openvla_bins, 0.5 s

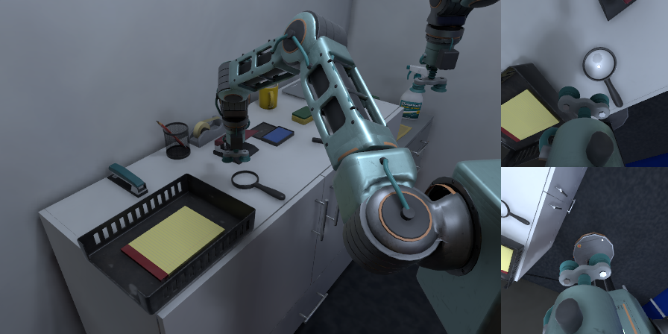R 385 -168 840, 0 83 56, 100 -5 8, 40. L -40 -21 1083, 0 83 56, 100 -5 8, 40. Camera 695, 0 -83 -56

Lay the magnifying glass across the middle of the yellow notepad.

128 128 128 128 128 128 255 145 155 182 128 128 128 255
